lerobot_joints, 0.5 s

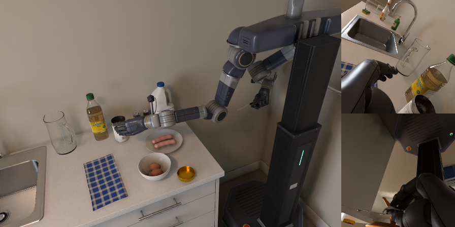R joints -59 53 128 87 -44 -115 15, 241 -22 32, -44 90 5, -18 -4 -98, 0, tips 15 40 123, 22 53 124, 6 48 124, -10 43 56, -22 42 51. L joints 80 25 23 81 50 -62 14, 204 745 193, 90 18 -40, 20 -98 0, 96, tips 15 12 123, 21 -106 124, 4 -106 125, -13 -107 121, -28 -103 103. Torso joints 741. Camera -809 856 877, 79 -26 -55, -36 -93 -8
{"right_j1.pos": -59.3, "right_j2.pos": 52.8, "right_j3.pos": 127.7, "right_j4.pos": 87.4, "right_j5.pos": -44.4, "right_j6.pos": -115.3, "right_j7.pos": 15.0, "right_grip.pos": 0, "right_thumb_x.pos": 14.9, "right_thumb_y.pos": 40.3, "right_thumb_z.pos": 122.6, "right_index_x.pos": 22.2, "right_index_y.pos": 53.5, "right_index_z.pos": 124.3, "right_middle_x.pos": 5.7, "right_middle_y.pos": 47.6, "right_middle_z.pos": 123.9, "right_ring_x.pos": -10.3, "right_ring_y.pos": 43.0, "right_ring_z.pos": 55.9, "right_little_x.pos": -21.9, "right_little_y.pos": 41.8, "right_little_z.pos": 50.8, "left_j1.pos": 80.5, "left_j2.pos": 24.7, "left_j3.pos": 22.8, "left_j4.pos": 81.5, "left_j5.pos": 49.6, "left_j6.pos": -61.6, "left_j7.pos": 13.7, "left_grip.pos": 100, "left_thumb_x.pos": 15.2, "left_thumb_y.pos": 11.9, "left_thumb_z.pos": 122.5, "left_index_x.pos": 21.3, "left_index_y.pos": -105.6, "left_index_z.pos": 124.2, "left_middle_x.pos": 4.2, "left_middle_y.pos": -106.1, "left_middle_z.pos": 125.0, "left_ring_x.pos": -12.6, "left_ring_y.pos": -106.7, "left_ring_z.pos": 121.4, "left_little_x.pos": -28.0, "left_little_y.pos": -103.1, "left_little_z.pos": 103.0, "t1.pos": 740.8}

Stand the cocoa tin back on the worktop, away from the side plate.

{"done": true}
